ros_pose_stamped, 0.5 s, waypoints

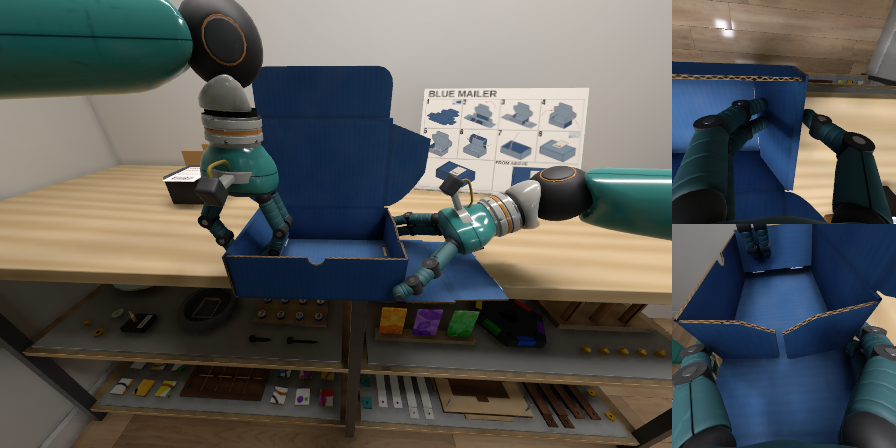R 490 -89 24, 5 89 -46, 100 -7 -3, 126, tips 0 -85 139, 12 78 143, -12 78 144. L 467 125 54, 1 8 -100, 4 100 8, 35, tips 0 27 146, 12 -25 147, -12 -25 146. Base. Head 0 30. Camera 198 0 246, 87 0 -50, 0 -100 0
right_pose: {position: {x: 0.4903, y: -0.0887, z: 0.0241}, orientation: {x: -0.629, y: -0.578, z: -0.372, w: 0.363}}
right_gripper: {position: 0.1261}
right_thumb: {thumb_x: 0.0000, thumb_y: -0.0849, thumb_z: 0.1394}
right_index: {index_x: 0.0115, index_y: 0.0781, index_z: 0.1426}
right_middle: {middle_x: -0.0115, middle_y: 0.0781, middle_z: 0.1438}
left_pose: {position: {x: 0.4668, y: 0.1248, z: 0.0538}, orientation: {x: 0.022, y: 0.999, z: 0.041, w: 0.005}}
left_gripper: {position: 0.0349}
left_thumb: {thumb_x: 0.0000, thumb_y: 0.0270, thumb_z: 0.1456}
left_index: {index_x: 0.0115, index_y: -0.0253, index_z: 0.1468}
left_middle: {middle_x: -0.0115, middle_y: -0.0248, middle_z: 0.1464}
base: {forward: 0.0000, left: 0.0000, turn_left: 0.000}
head: {pan: -0.002, tilt: 0.519}

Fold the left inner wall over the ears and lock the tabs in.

right_pose: {position: {x: 0.4885, y: -0.0884, z: 0.0211}, orientation: {x: -0.631, y: -0.578, z: -0.368, w: 0.365}}
right_thumb: {thumb_x: 0.0000, thumb_y: -0.0677, thumb_z: 0.1467}
right_index: {index_x: 0.0115, index_y: 0.0621, index_z: 0.1486}
right_middle: {middle_x: -0.0115, middle_y: 0.0582, middle_z: 0.1498}
left_pose: {position: {x: 0.4667, y: 0.1252, z: 0.0457}, orientation: {x: 0.022, y: 0.986, z: 0.163, w: 0.002}}
left_gripper: {position: 0.0358}
left_thumb: {thumb_x: 0.0000, thumb_y: 0.0268, thumb_z: 0.1455}
left_index: {index_x: 0.0115, index_y: -0.0252, index_z: 0.1470}
left_middle: {middle_x: -0.0115, middle_y: -0.0255, middle_z: 0.1464}
base: {forward: 0.0001, left: 0.0001, turn_left: 0.000}
